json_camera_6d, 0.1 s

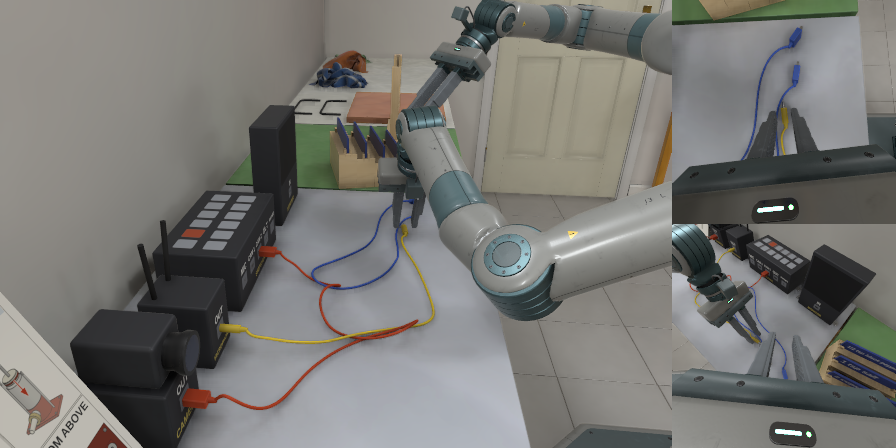R 175 -236 1174, -63 78 2, -47 -39 79, 31. L 144 -8 1147, 0 60 80, 100 -1 1, 26. Base. Camera 533, 0 -90 -44
{"right": {"position": [0.175, -0.236, 1.174], "rotation": [-0.626, -0.487, -0.609, -0.466, -0.393, 0.793], "gripper": 0.031}, "left": {"position": [0.144, -0.008, 1.147], "rotation": [-0.015, -0.799, 0.601, 1.000, -0.013, 0.009], "gripper": 0.026}, "base": [0.000, 0.000, 0.000]}

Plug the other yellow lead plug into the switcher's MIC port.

{"right": {"position": [0.175, -0.236, 1.174], "rotation": [-0.626, -0.487, -0.609, -0.466, -0.393, 0.793], "gripper": 0.031}, "left": {"position": [0.145, 0.005, 1.154], "rotation": [-0.010, -0.799, 0.601, 1.000, -0.009, 0.004], "gripper": 0.026}, "base": [0.000, 0.000, 0.000]}
